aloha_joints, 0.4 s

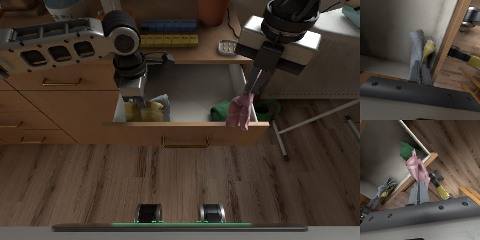R joints 86 46 -75 120 -87 101 -74, 368 -156 927, 1 0 -100, -53 -85 0, 3. L joints 75 34 -86 104 76 -88 -20, 420 109 804, 1 0 -100, -100 -1 -1, 5. Torso joints 335. Base. Head 0 57. Camera 110 0 1195, 54 0 -84, 0 -100 0
[1.315, 0.594, -1.508, 1.815, 1.334, -1.538, -0.343, 0.04, 1.495, 0.800, -1.317, 2.095, -1.521, 1.767, -1.292, 0.02, 0.335, 0.000, 0.000, 0.000, -0.001, 0.999]

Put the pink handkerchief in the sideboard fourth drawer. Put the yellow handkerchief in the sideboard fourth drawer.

[1.304, 0.555, -1.526, 1.719, 1.271, -1.499, -0.389, 0.00, 1.495, 0.800, -1.317, 2.095, -1.521, 1.767, -1.292, 0.04, 0.336, 0.000, 0.000, 0.000, -0.001, 0.998]
